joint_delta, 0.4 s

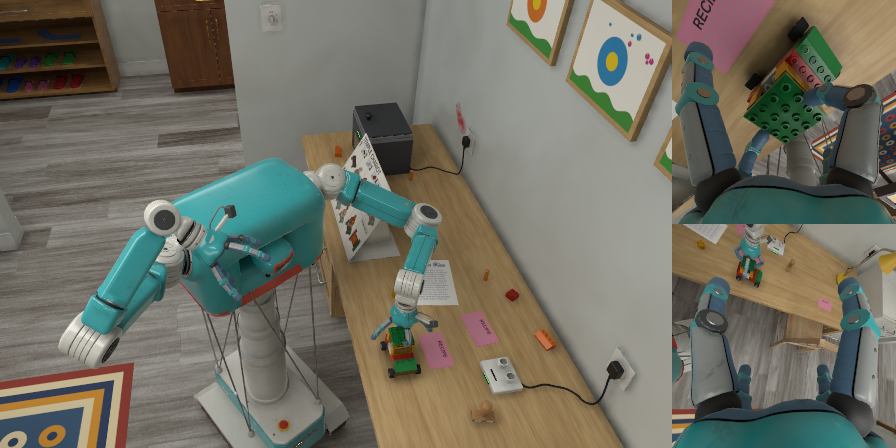R joints 87 73 -11 127 -68 92 -37, 315 -181 533, 51 55 -67, 62 -77 -16, 126, tips 0 -73 123, 72 0 123, 0 72 123, -72 0 123. L joints 58 47 -53 103 -107 96 30, 457 212 106, 1 -2 -100, 86 -50 2, 54, tips 0 34 115, 84 0 117, 0 -33 115, -84 0 117. Torso joints 413. Base. Camera 1074 -582 1412, -56 49 -67, 65 76 1

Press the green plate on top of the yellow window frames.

Rr500500500 L497498497496495495498485t500492497i495500503m500512496r506500504 B500500500
